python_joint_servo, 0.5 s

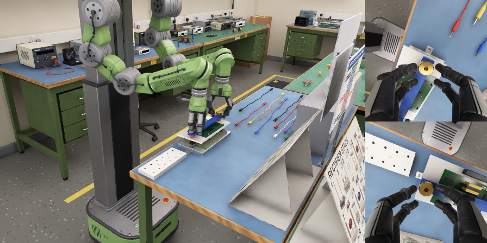R joints -21 -14 55 71 122 146 31, 448 -55 906, 0 0 -100, -37 93 0, 36, tips 18 -26 147, 18 26 147, -18 25 146, -18 -25 146. L joints -8 -22 58 76 121 147 -27, 439 144 905, 0 0 -100, 92 40 0, 36, tips 19 26 147, 18 -26 147, -18 -25 146, -18 25 147. Torso joints 760. Base. Camera 1042 -1012 1472, -52 74 -43, 81 58 3
right.servo_j([-0.368, -0.244, 0.952, 1.240, 2.129, 2.542, 0.544])
right.gripper.move(0.036)
right.move_thumb(0.018, -0.026, 0.147)
right.move_index(0.018, 0.026, 0.147)
right.move_middle(-0.018, 0.025, 0.146)
right.move_ring(-0.018, -0.025, 0.146)
left.servo_j([-0.147, -0.387, 1.017, 1.326, 2.114, 2.558, -0.473])
left.gripper.move(0.036)
left.move_thumb(0.019, 0.026, 0.147)
left.move_index(0.018, -0.026, 0.147)
left.move_middle(-0.018, -0.025, 0.146)
left.move_ring(-0.018, 0.025, 0.147)
torso.move(0.760)
base.move(0.000, 0.000, 0.000)

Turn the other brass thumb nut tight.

right.servo_j([-0.415, -0.367, 1.126, 1.129, 2.218, 2.417, -0.470])
right.move_thumb(0.018, -0.027, 0.147)
right.move_index(0.018, 0.027, 0.146)
right.move_ring(-0.018, -0.026, 0.146)
left.servo_j([-0.099, -0.256, 0.807, 1.447, 2.035, 2.656, 0.553])
left.move_index(0.018, -0.027, 0.147)
left.move_middle(-0.018, -0.026, 0.146)
left.move_ring(-0.018, 0.026, 0.146)
torso.move(0.764)
